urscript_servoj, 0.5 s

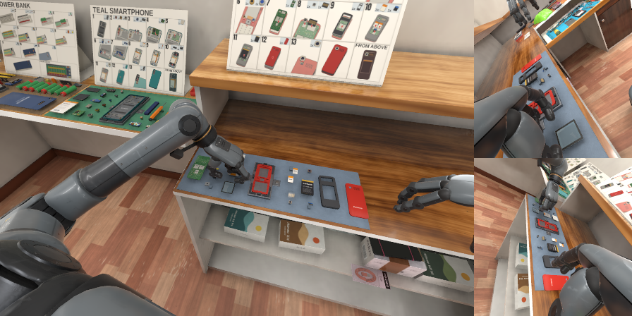R joints 10 63 10 133 95 -87 -18, 442 -239 144, -1 -1 -100, 43 90 -1, 96, tips 17 -13 122, 29 106 123, 6 107 125, -18 107 121. L joints 13 55 -10 124 85 -81 -35, 472 204 31, 0 0 -100, -23 97 0, 21, tips 17 -21 107, 26 -73 109, 6 -44 75, -13 -40 66. Torso joints 531. Base. Camera 125 31 506, 65 27 -71, 39 -92 0
servoj([0.1688, 1.0986, 0.1724, 2.3259, 1.6519, -1.5270, -0.3070]) # right
rq_move(0) # right
set_thumb([0.017, -0.013, 0.122]) # right
set_index([0.029, 0.106, 0.123]) # right
set_middle([0.006, 0.107, 0.125]) # right
set_ring([-0.018, 0.107, 0.121]) # right
servoj([0.2300, 0.9684, -0.1801, 2.1566, 1.4850, -1.4153, -0.6079]) # left
rq_move(200) # left
set_thumb([0.017, -0.021, 0.107]) # left
set_index([0.026, -0.073, 0.109]) # left
set_middle([0.006, -0.044, 0.075]) # left
set_ring([-0.013, -0.040, 0.066]) # left
set_torso([0.531])
set_base([0.000, 0.000, 0.0000])

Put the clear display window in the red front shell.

set_index([0.029, 0.106, 0.124]) # right
servoj([0.2260, 0.9631, -0.1925, 2.1500, 1.4723, -1.4060, -0.6163]) # left
rq_move(197) # left
set_thumb([0.017, -0.020, 0.107]) # left
set_index([0.026, -0.073, 0.108]) # left
set_base([0.000, 0.000, 0.0002])
